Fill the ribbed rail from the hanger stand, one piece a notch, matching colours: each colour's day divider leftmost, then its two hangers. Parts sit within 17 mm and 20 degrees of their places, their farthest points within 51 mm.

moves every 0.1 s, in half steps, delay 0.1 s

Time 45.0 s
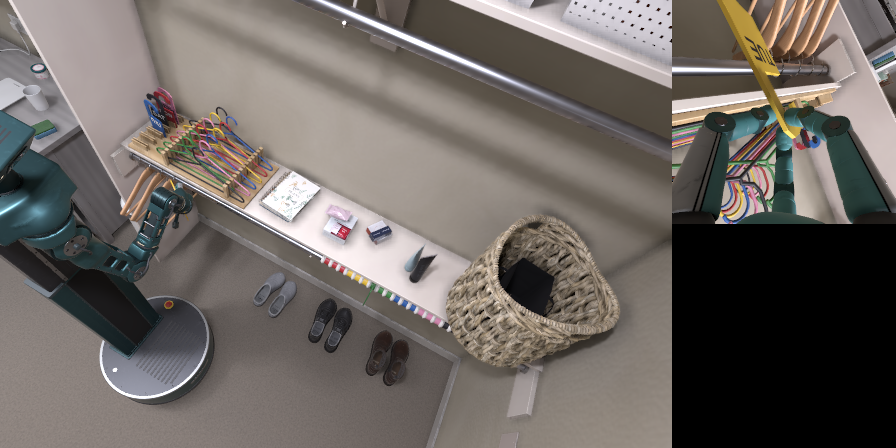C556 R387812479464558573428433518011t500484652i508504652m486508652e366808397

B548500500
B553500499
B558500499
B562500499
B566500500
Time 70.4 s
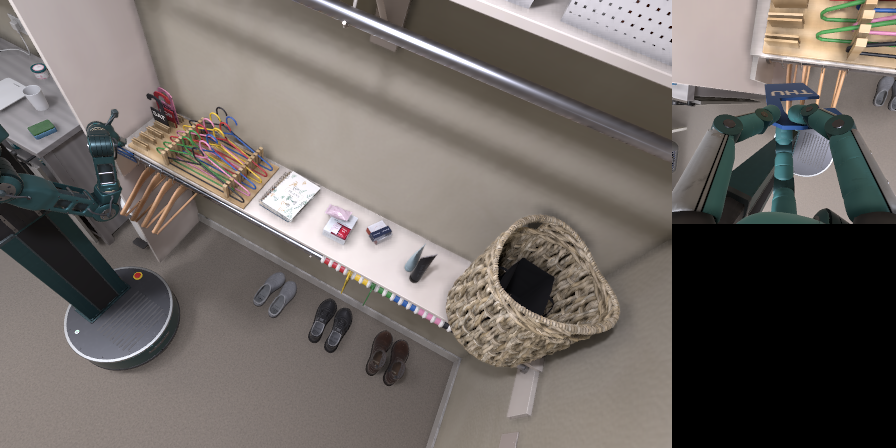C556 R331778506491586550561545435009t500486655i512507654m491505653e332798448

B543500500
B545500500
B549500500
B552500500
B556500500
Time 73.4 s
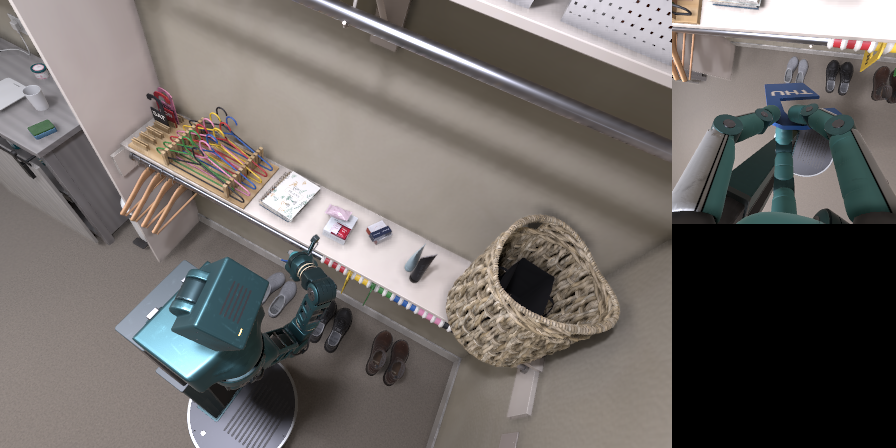C556 R510778391490586550561545435009t500486655i512507654m491505653e510798335

B566500500
B563500500
B562500501
B559500501
B556500500
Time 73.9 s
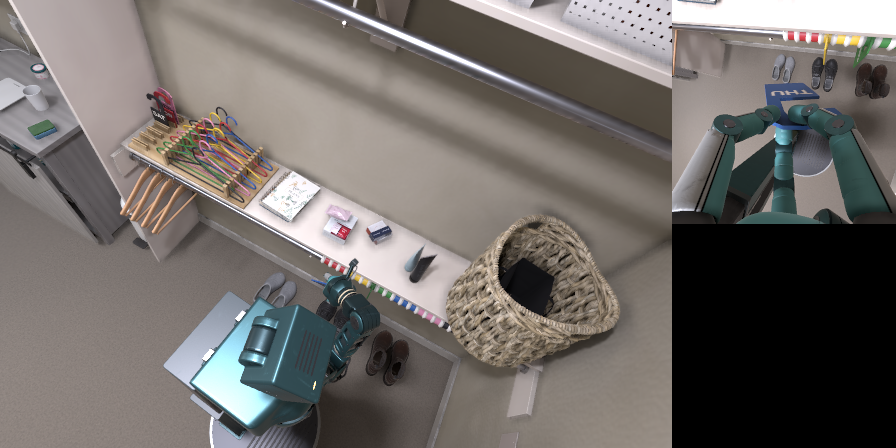C556 R538778373490586550561545435009t500486655i512507654m491505653e538798317

B552500500
B548500500
B545500500
B542500500
B538500500
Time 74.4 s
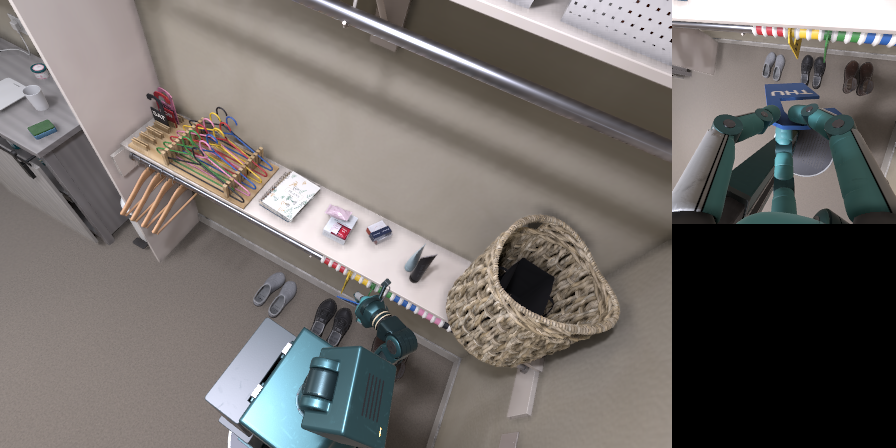C556 R561778359490586550561545435009t500486655i512507654m491505653e560798302

B534500500
B530500500
B526500500
B522500500
B518500500
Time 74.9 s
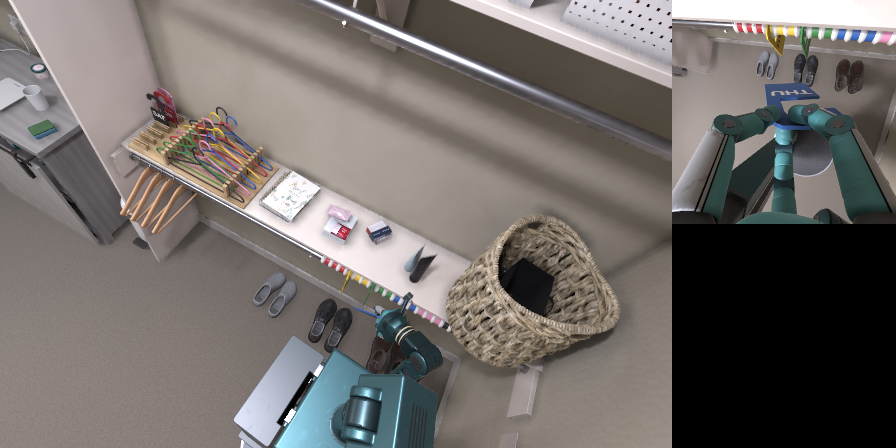C556 R575778350490586550561545435009t500486655i512507654m491505653e575798293

B513500500
B509500500
hold
hold
hold
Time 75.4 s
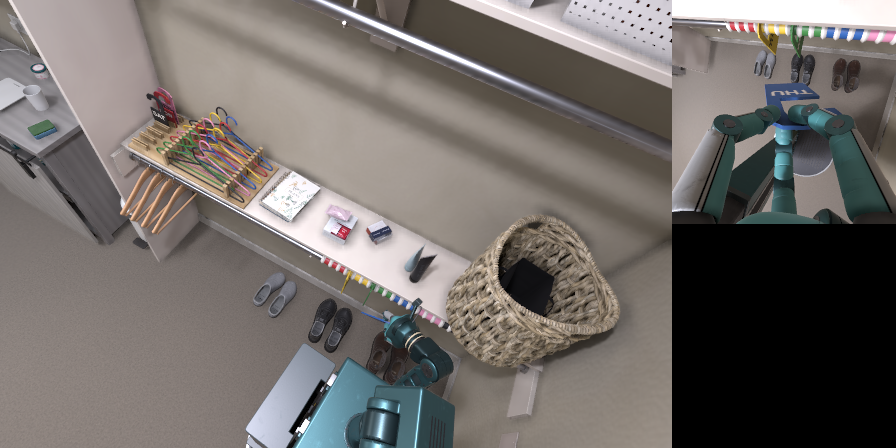C556 R581778346490586550561545435009t500486655i512507654m491505653e580798290

hold
hold
hold
R505516507499496494500
R506536518499492489500
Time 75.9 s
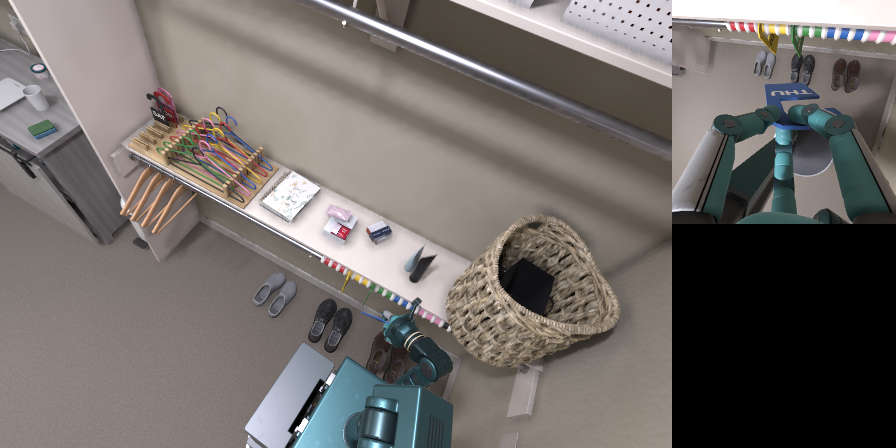C556 R580778347490586550561545435009t500486655i512507654m491505653e580798290

R507564529498486480500
R508582535496480473500
R509594533495476471500
R509596530497476469500
R510592526498476468500
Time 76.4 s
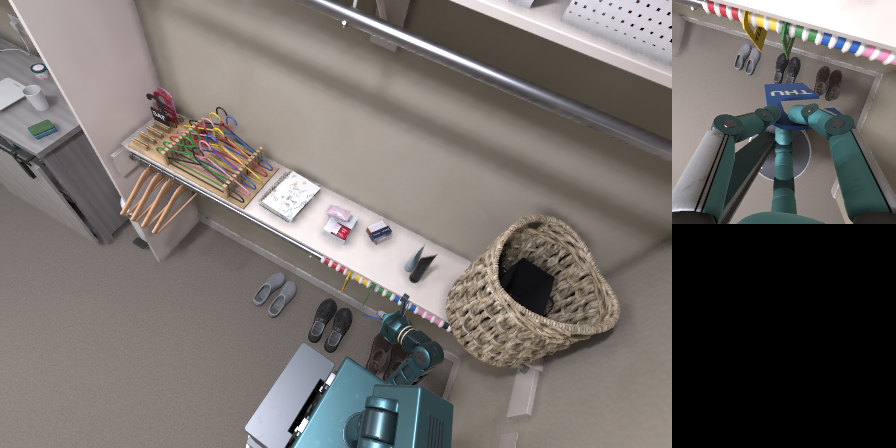C556 R583795353499588547577531444009t500486655i512507654m491505653e572802287

R511586524499474466500
R511584522501474467500
R511582519502474468500
R512578517502474468500t500506496i494497497
R513576516502474468500t500509494i491495495
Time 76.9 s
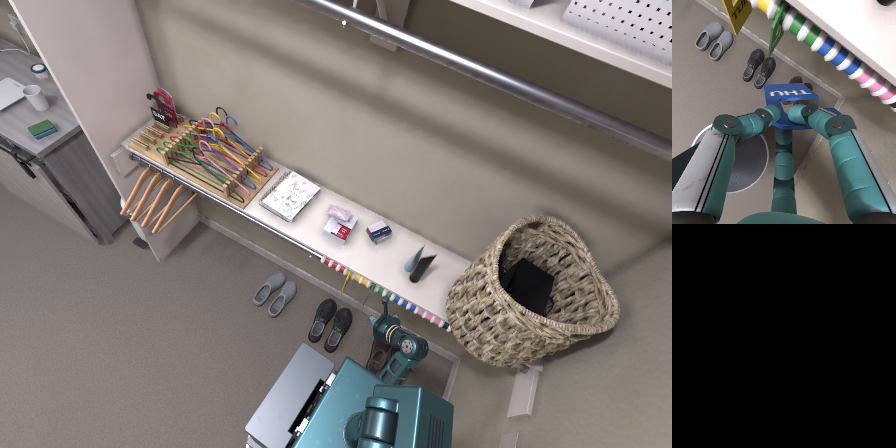C556 R586818360514587548593506463009t500486654i512507654m491505653e563806281

R512574514505474468500t500511492i489493494
R513572513505474468500t500512492i488493493
R512572510505474468500t500511494i488493494
R512570510507472469500t500508497
R512568507507472469500
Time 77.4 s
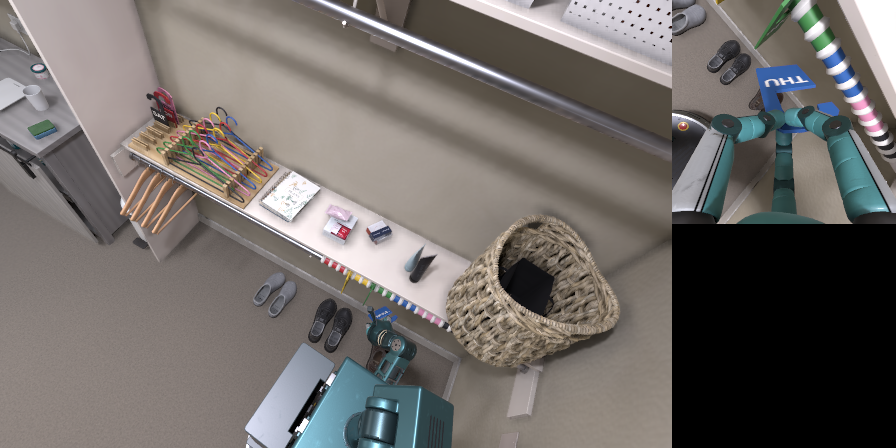C556 R589837364525580555597480485002t500493649i508504652m489506654e559808276

R513564506507474469500
R512564504507474469500
R510562503507474469500
R510558500505474468500
R510556500505474468500
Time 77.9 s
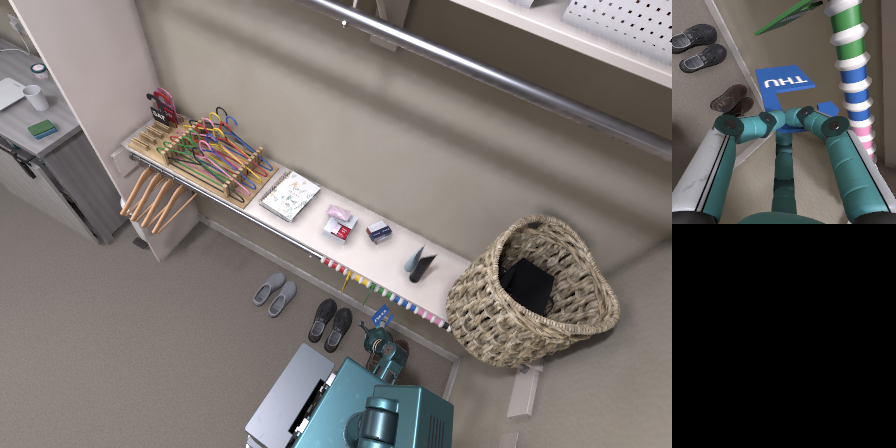C556 R593854366531568566589455505002t500493650i507504652m489506655e556810272

R508556499507474469500
R508550499505476471500
R512524507503480477500
R517496521503486484500
R521470535502492491500
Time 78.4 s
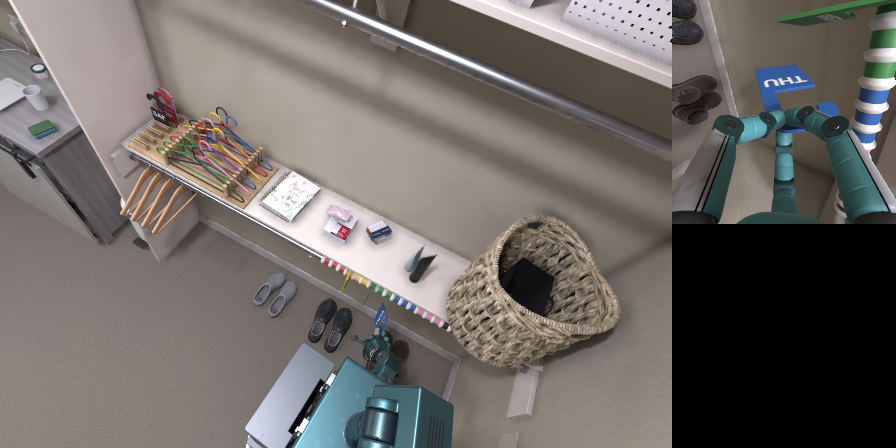C556 R595866366532557576572433520002t500493650i507504652m489506655e555810271

R521458538500498497500
R520456536
R516462531
R514464527
R514466527
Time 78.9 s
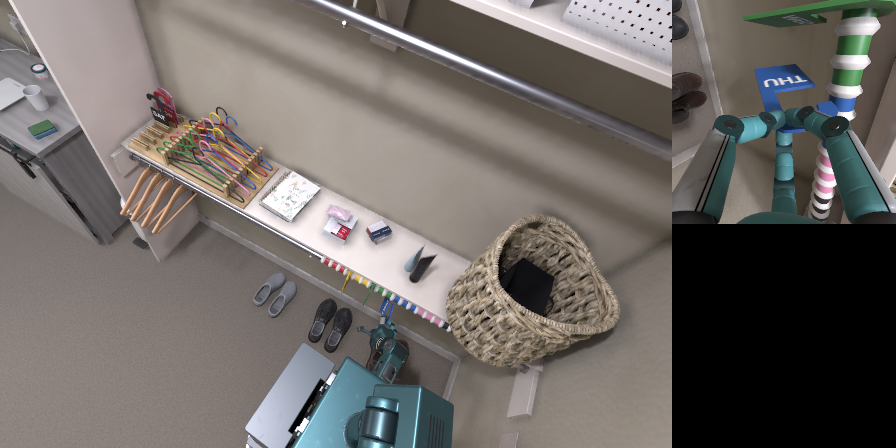C556 R600857375531556577569431522002t500493650i507504652m489506655e560808278

R514468527
R514472527
R514476527
R514484524
R514492524
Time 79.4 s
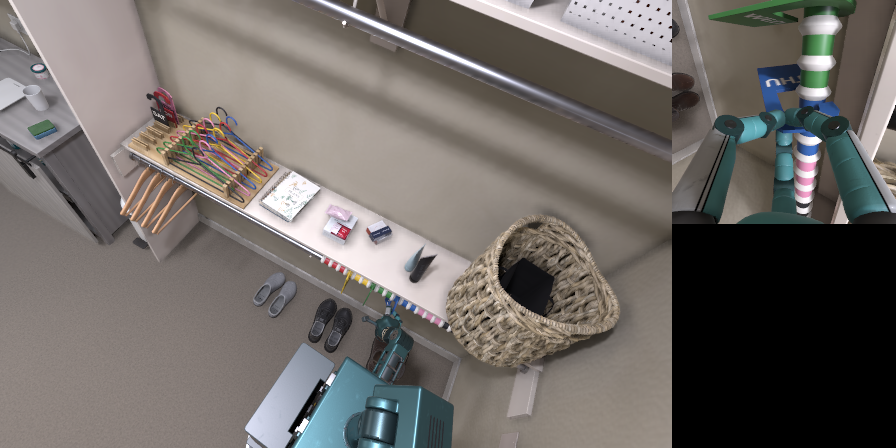C556 R604849382531555577569431522002t500493650i507504652m489506655e564805285

R512502523
R511510519t500495503i502501500
R506514512t500492505
Rt500489506
Rt500491504i502501500
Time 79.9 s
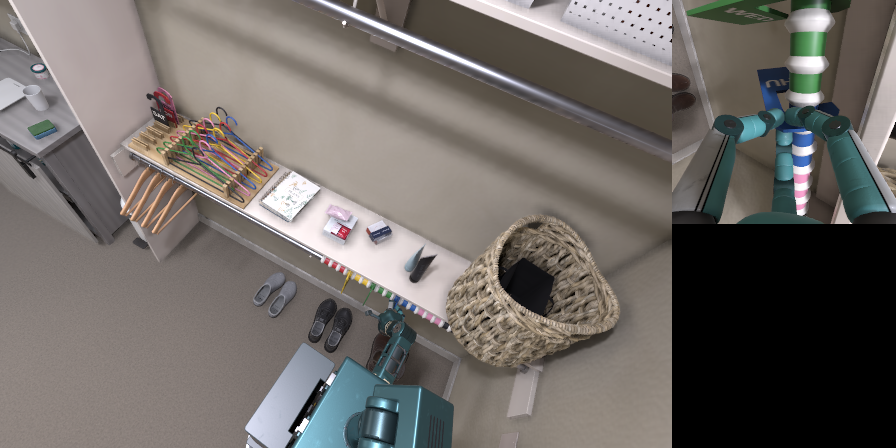C556 R607850387531555577569431522005t500489653i509505652m490506654e567803290

Rt500498501
Rt500506497i499499500
Rt500500499i499499500m495503500
Rt500497500m494503500
Rt500492501i498499499m494503500
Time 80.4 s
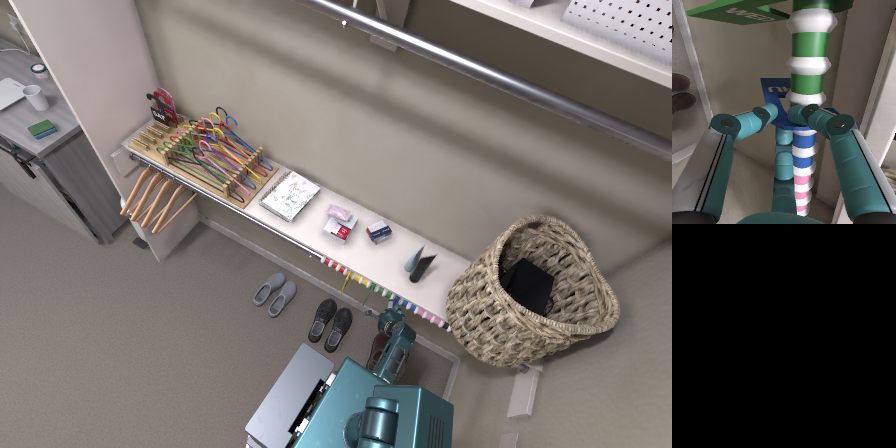C556 R607850387531555577569431522010t500483656i512507653m491505654e567803290

Rt500495501i498499499m494503499
R500500500t500501500i500500499m494503500
Rt500506498i501501500m496502500
Rt500507497i502501500
Rt500505497
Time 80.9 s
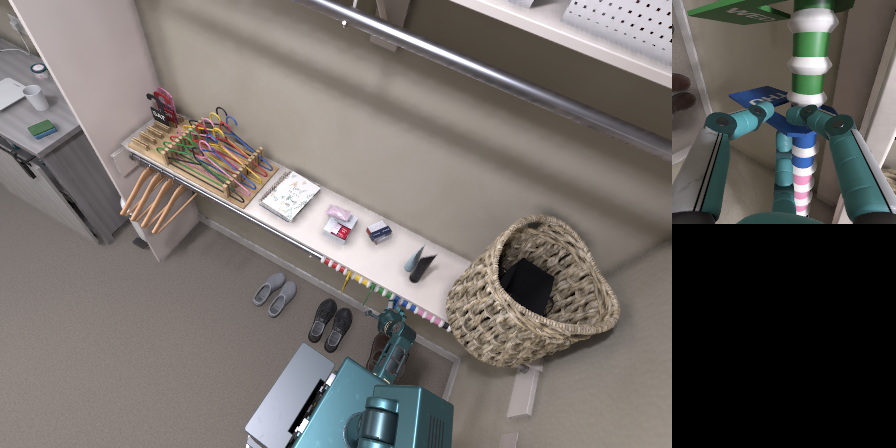C556 R607851387531555577569431522018t500480656i510506652m482510653e567803290

Rt500503498m500500499
hold
hold
hold
hold
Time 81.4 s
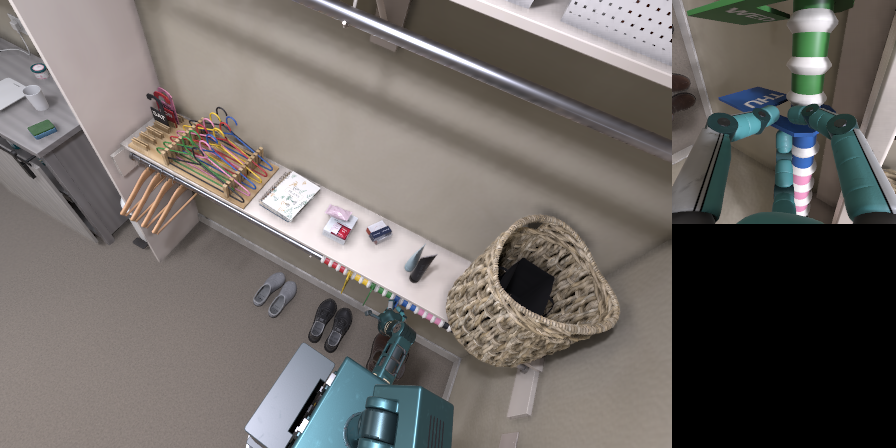C556 R607851387531555577569431522016t500485653i512507652m482510652e567803290

R491502485
R479504468m499500500
R467506442
R458502428501498498500
R458488431505492494500
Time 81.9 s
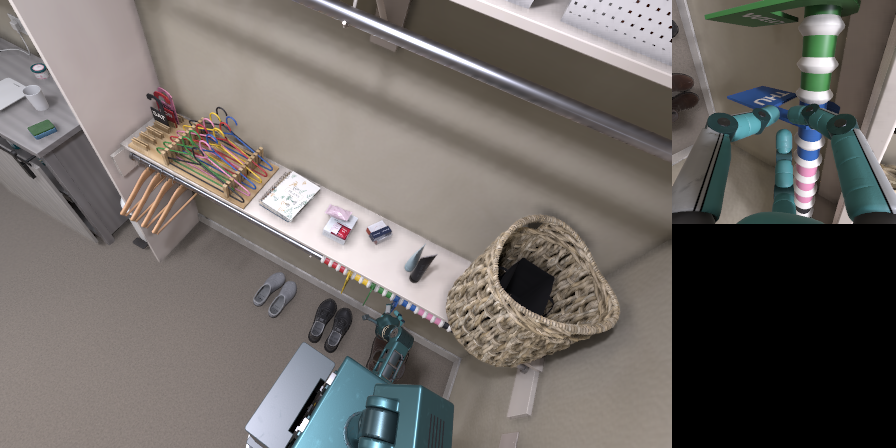C556 R603851381531556577569431522016t500485653i512507652m482511652e563806284

R461468446509484489500
R471450466511478483500
R476440478513474480500
R478434485515472478500
R476432486516472477500
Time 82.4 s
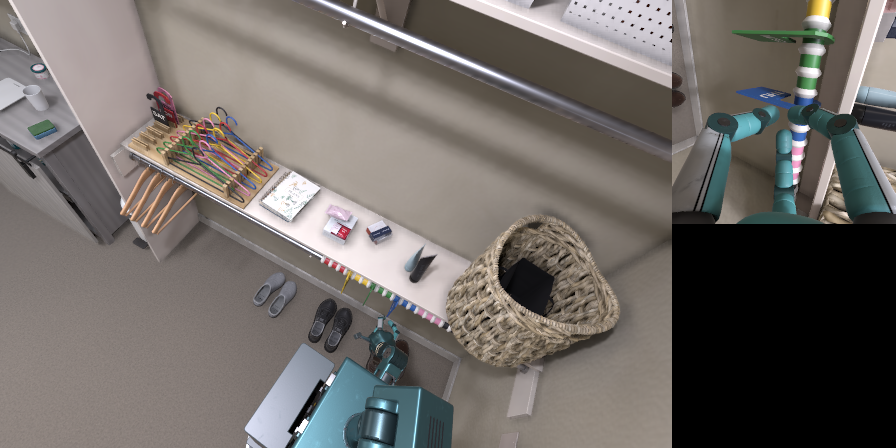C556 R594842369525546585557422526017t500485653i512507652m481511652e555810269

R474428484518472478500
R473428483518472478500
R474426484518472478500
R474428484516474477500
R474426484516474477500
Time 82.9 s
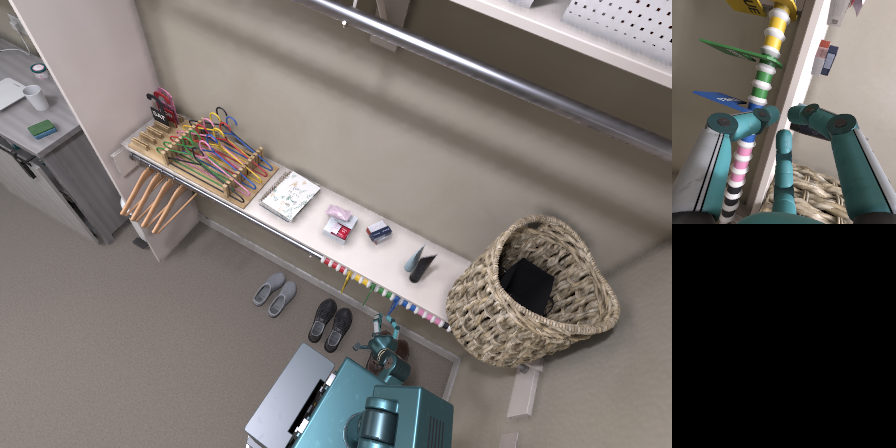C556 R587823365509529595534409525017t500485653i512507652m481511652e551811263

R473426486518474478500
R470426486518472478500
R470426486518474478500
R472424487518474478500
R472426490518474478500
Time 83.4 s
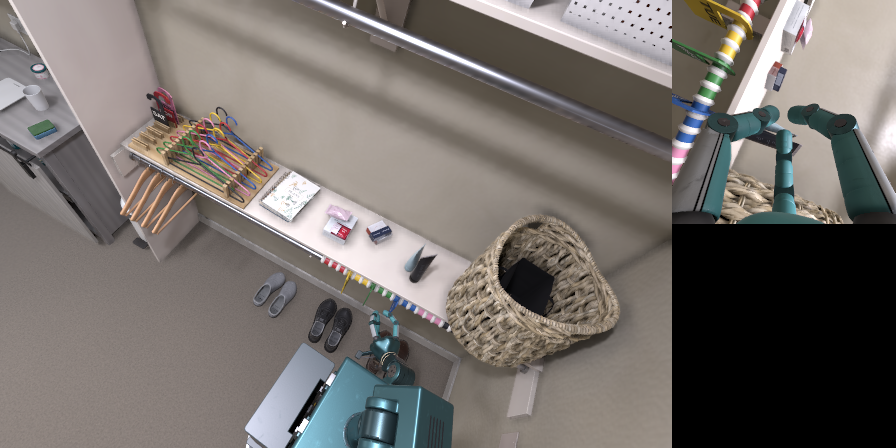C556 R579803361491515598510402516017t500485653i512507652m481511652e551811262

R473428492518474478500
R474428494518474478500
R473430499518472478500
R473434504518472478500
R475440508516474480500
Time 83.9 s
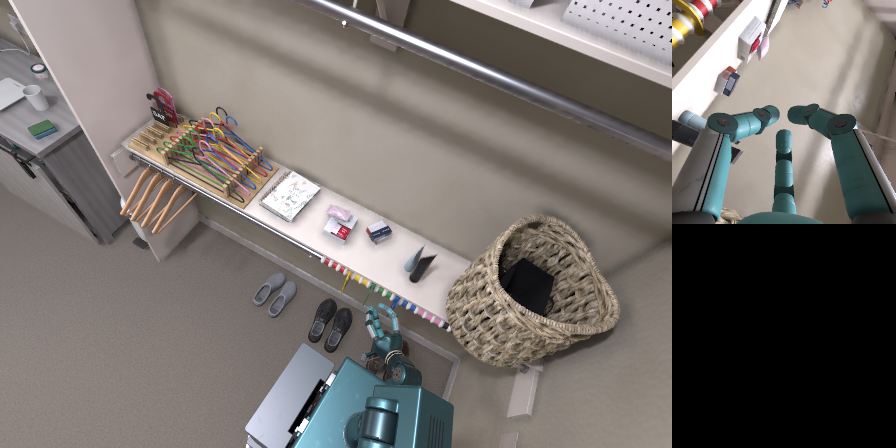C556 R571784359470504595488401500017t500485653i512507652m481511652e556810268

R478446511513478480500
R484460510510482485500
R488472508508488491500
R493488502504494495500
R497496500
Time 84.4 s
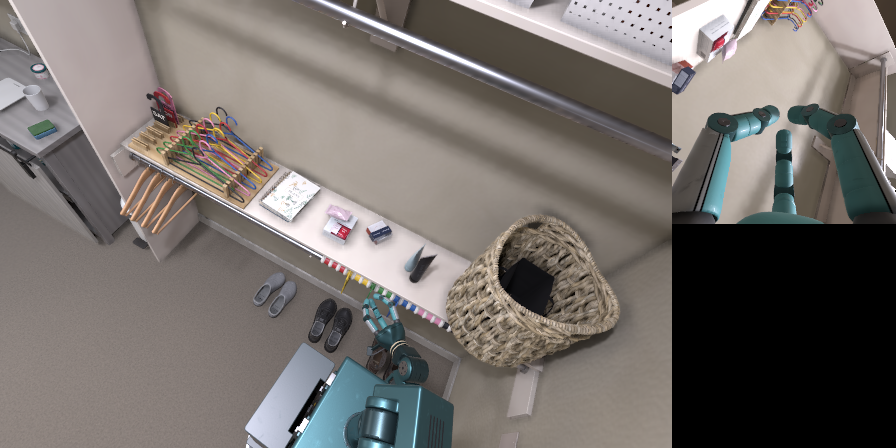C556 R566772361454500589475404487017t500485653i512507652m481511652e563808277

hold
hold
hold
B498500500
B494500499
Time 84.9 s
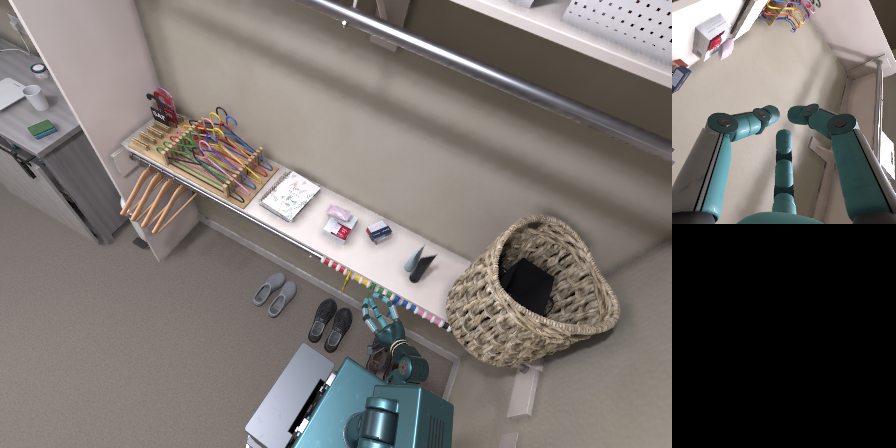C556 R565771361453500588474405485017t500485653i512507652m481511652e563808277

B488500499
B483500498
B478500498
B474500497
B469500497
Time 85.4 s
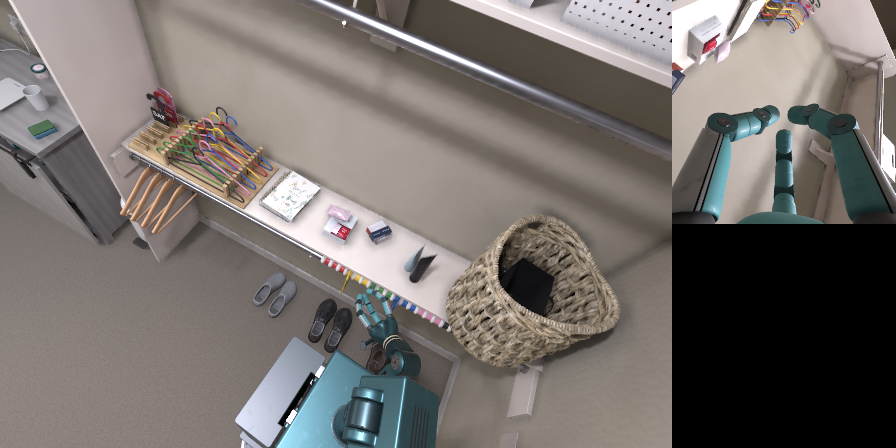C556 R559771365453500588474405486017t500485653i512507652m481511652e558808280

B465500497
B461500496
B457500495
B452500495
B448500495
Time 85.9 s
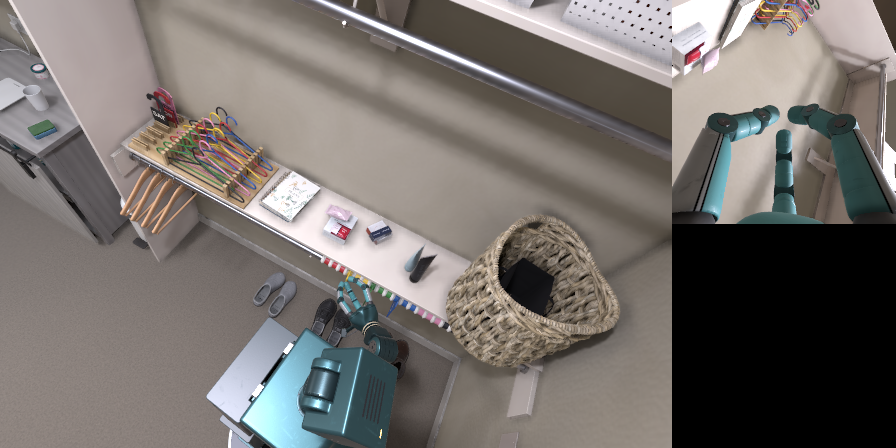C556 R544771375454500589474405486017t500485653i512507652m481511652e542808290

B445500495
B441500494
B438500494
B435501493
B432501493
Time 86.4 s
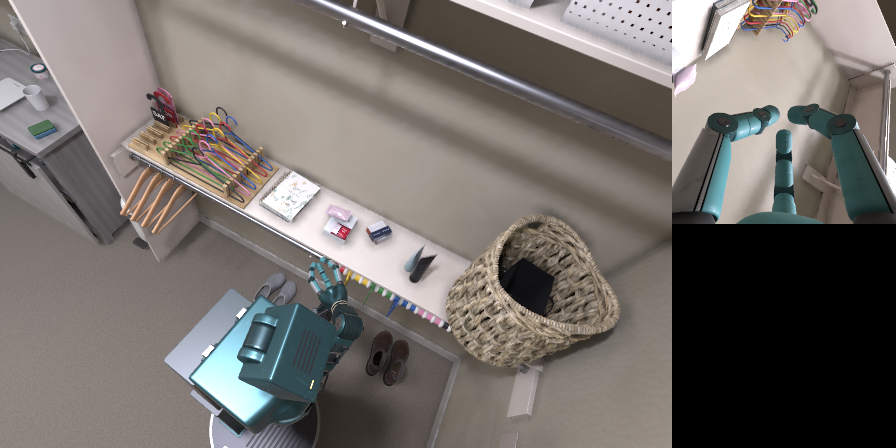C556 R524771389456500590473405486017t500485653i512507652m481511652e518808306

B430501494
B428500495
B426500494
B424501493
B423501492
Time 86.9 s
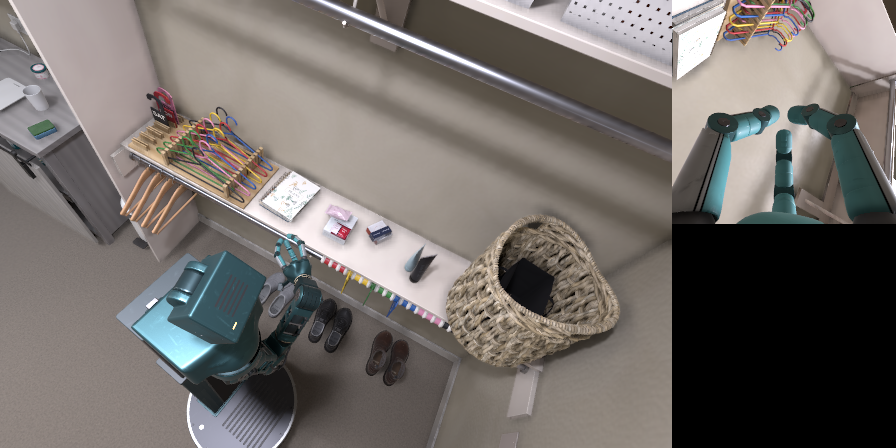C556 R493771412458500591473405487017t500485653i512507652m481511652e488808326

B422501493
B421500494
B420500493
B421500493
B421501492
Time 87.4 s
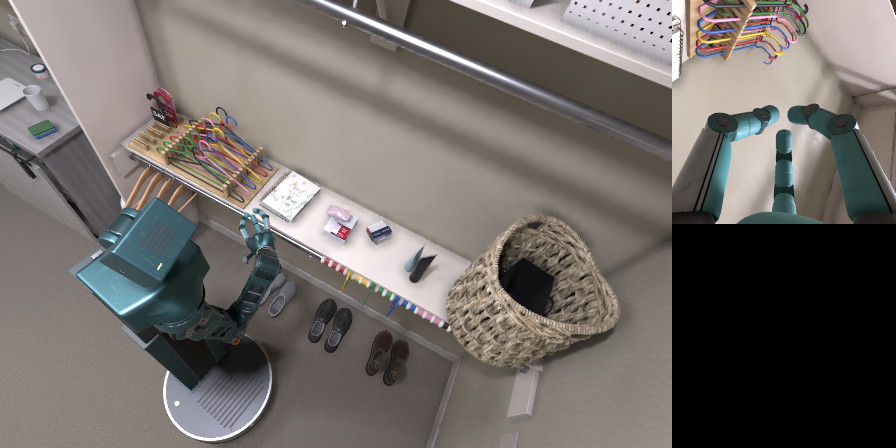C556 R465771432460500592473405488017t500485653i512507652m481511652e456808349

B421501492
B422501493
B423500494
B425500494
B426500493
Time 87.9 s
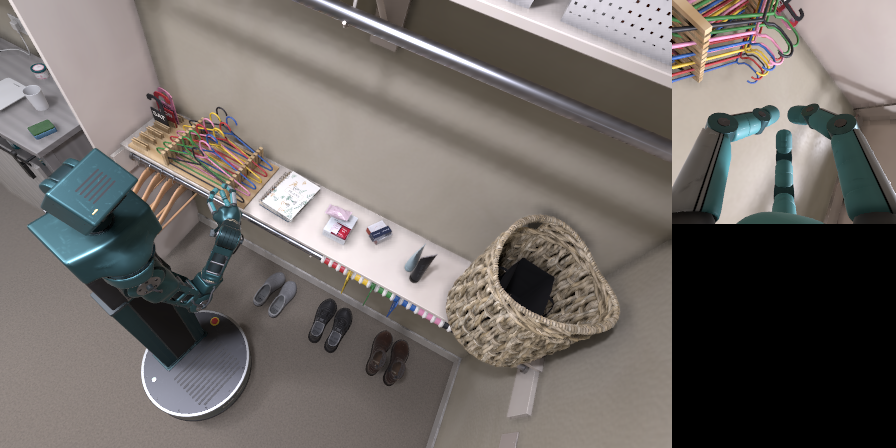C556 R433771459463500593472405489017t500485653i512507652m481511652e424808373

B429501492
B431501493
B433501494
B435500496
B439500495
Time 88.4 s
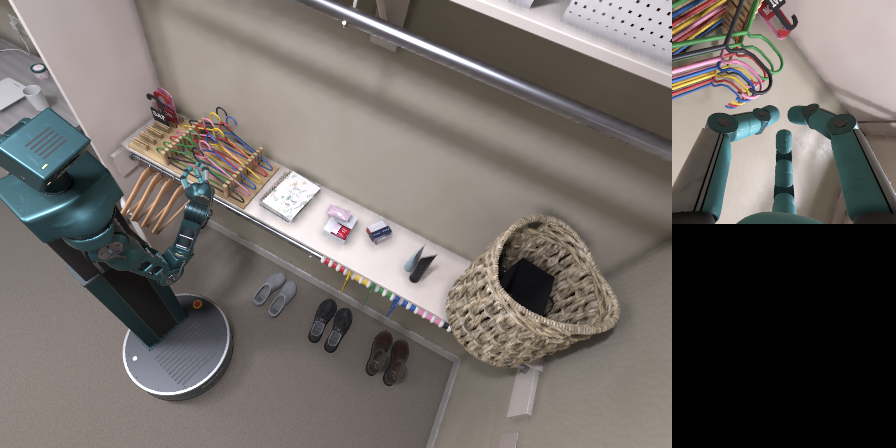C556 R407771480465500594472405489017t500485653i512507652m481511652e396808395

B443500495
B446500494
B449500495
B453500495
B457500495
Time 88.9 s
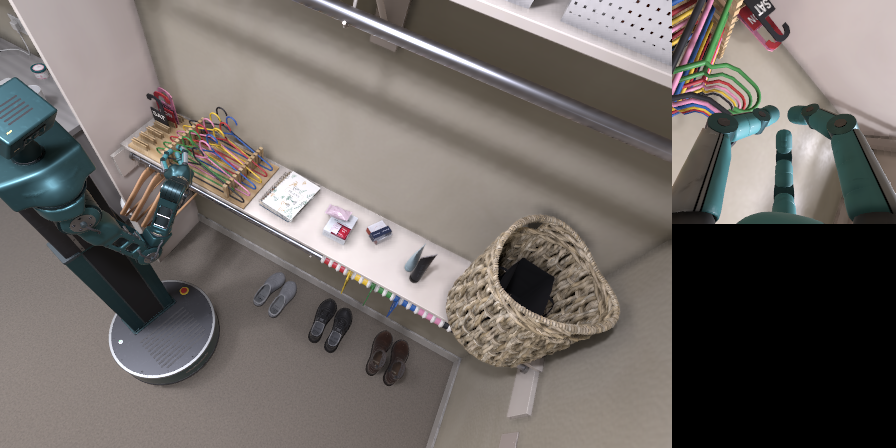C556 R387771498467500594472405490017t500485653i512507652m481511652e374808414

B462500496
B467500497
B471500497
B475500497
B480500498
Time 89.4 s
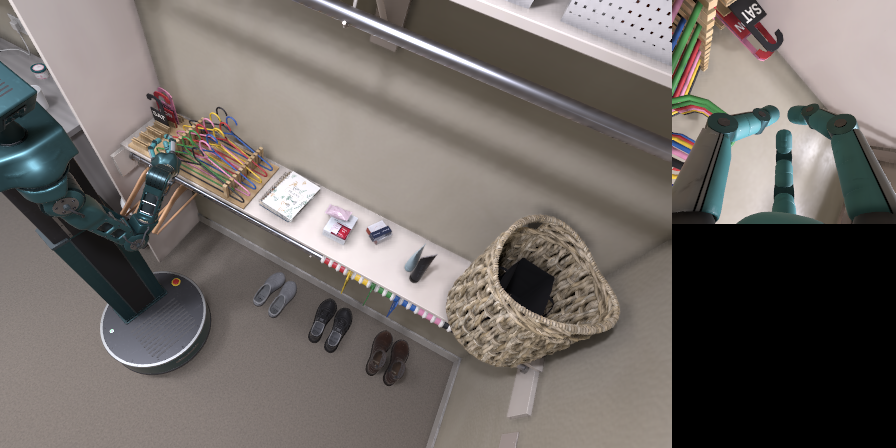C556 R375771510468500595472405490017t500485653i512507652m481511652e359808426

B485500499
B490500499
B495500500
hold
hold
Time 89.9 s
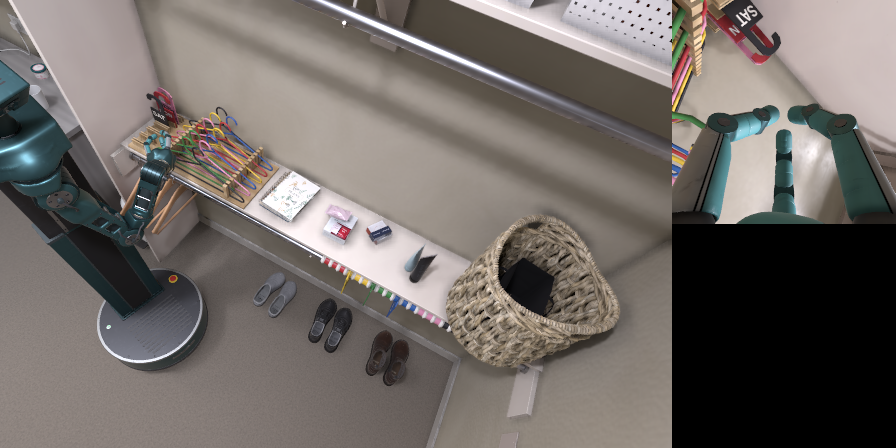C556 R370771513468500595471405490017t500485653i512507652m481511652e354808431

R494490513501496496500 B500500500
R482480535502490491500
R468466559503484487500
R460458578503480484500
R459454590502476481500
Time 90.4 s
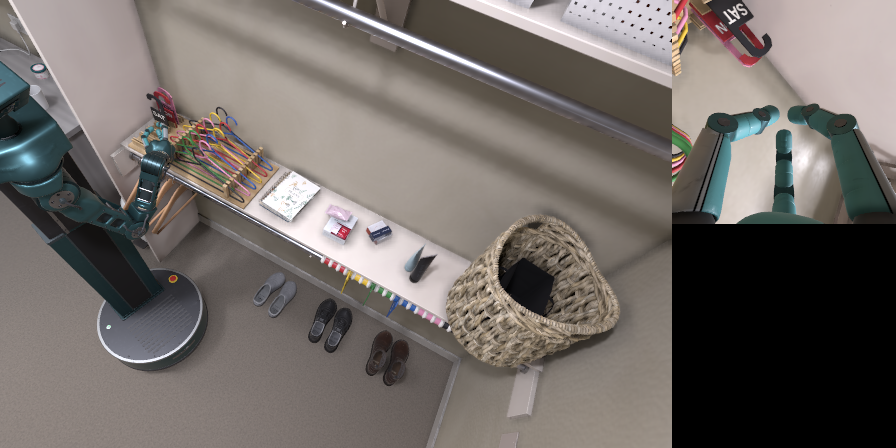C556 R366767521461501592466407486017t500485653i512507652m481511652e357805437

R462456598502472478500
R473466601498470478500
R484480603492470478500
R498496604488470477500
R507508603485470477500
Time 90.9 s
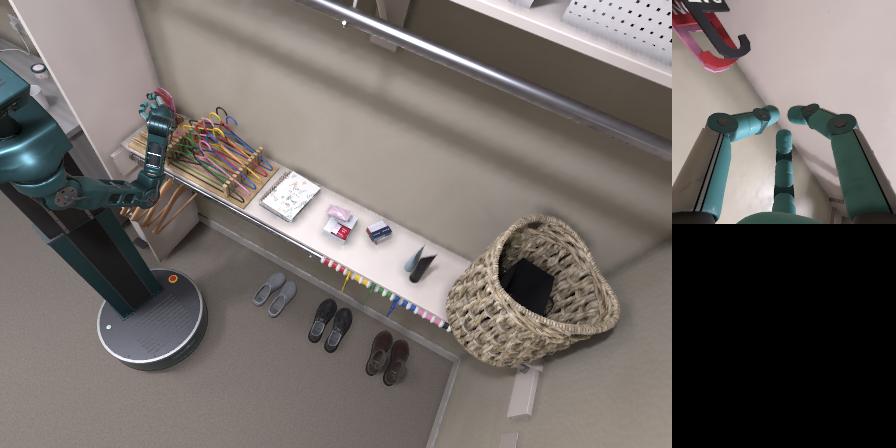C556 R358759547439512579454414478017t500485653i512507652m481511652e364791461

R518518599483470479500
R520526593485470480500
R518534583485474480500
R510538567485478483500
R500540541490488490500
